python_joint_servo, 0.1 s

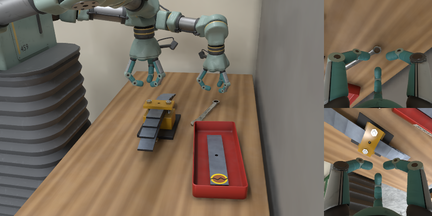R joints 107 5 -109 97 -99 85 -28, 446 43 1012, 0 0 -100, 0 -100 0, 27, tips 0 -22 132, 19 11 132, -18 11 132. L joints 76 28 -77 55 -142 106 62, 644 293 901, 3 8 -100, 33 94 9, 40, tips 0 28 133, 24 -14 133, -24 -14 133. Torso joints 409. Base. Camera 698 -824 1368, -21 87 -44, 98 21 -4
right.servo_j([1.868, 0.089, -1.904, 1.689, -1.730, 1.478, -0.494])
right.gripper.move(0.027)
right.move_thumb(0.000, -0.022, 0.132)
right.move_index(0.019, 0.011, 0.132)
right.move_middle(-0.018, 0.011, 0.132)
left.servo_j([1.327, 0.495, -1.352, 0.953, -2.480, 1.855, 1.087])
left.gripper.move(0.040)
left.move_thumb(0.000, 0.028, 0.133)
left.move_index(0.024, -0.014, 0.133)
left.move_middle(-0.024, -0.014, 0.133)
torso.move(0.409)
base.move(0.000, 0.000, 0.000)

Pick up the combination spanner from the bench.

right.move_index(0.019, 0.010, 0.132)
left.servo_j([1.318, 0.489, -1.349, 0.941, -2.480, 1.842, 1.088])
left.move_middle(-0.024, -0.015, 0.132)
